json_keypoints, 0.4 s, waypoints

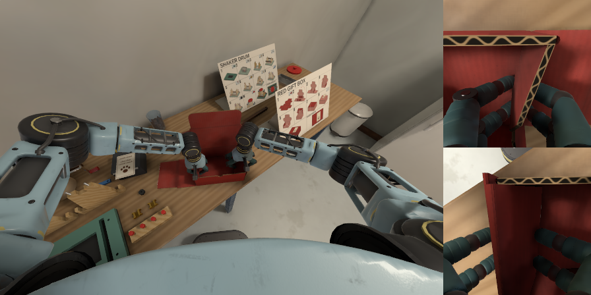R 436 -118 28, -1 3 -100, -3 100 3, 40, tips 19 -30 116, 19 26 113, -19 26 114, -19 -29 116. L 432 77 16, 5 0 -100, -2 100 0, 0, tips 18 4 129, 19 -9 128, -19 -7 129, -19 7 129. Base. Head -5 56. Camera 119 -6 652, 56 -5 -83, -9 -100 0
{"right": {"points": [437.0, -121.5, 147.5, 437.2, -148.0, 26.6, 435.6, -87.8, 28.4], "thumb": [18.7, -30.3, 116.3], "index": [18.6, 26.1, 113.5], "middle": [-18.6, 26.0, 113.7], "ring": [-18.6, -28.6, 116.5]}, "left": {"points": [425.4, 76.6, 136.3, 431.8, 87.1, 16.5, 432.2, 67.1, 16.4], "thumb": [17.9, 4.4, 128.5], "index": [18.6, -9.3, 128.4], "middle": [-18.6, -6.9, 128.6], "ring": [-18.6, 7.4, 129.3]}, "base": [0.0, 0.0, 0.000], "head": [-0.087, 0.978]}

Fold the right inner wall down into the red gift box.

{"right": {"points": [438.6, -120.9, 146.2, 438.7, -144.4, 25.6, 437.3, -92.1, 26.8], "thumb": [18.6, -25.6, 112.0], "index": [18.6, 22.9, 110.3], "middle": [-18.6, 23.0, 110.3], "ring": [-18.6, -24.4, 112.5]}, "left": {"points": [425.7, 77.4, 125.2, 432.4, 87.9, 5.4, 432.8, 68.0, 5.3], "thumb": [18.9, -3.1, 126.0], "index": [18.6, 2.6, 123.3], "middle": [-18.6, 3.9, 123.7], "ring": [-18.6, -4.2, 124.2]}, "base": [-0.2, 0.0, 0.000]}
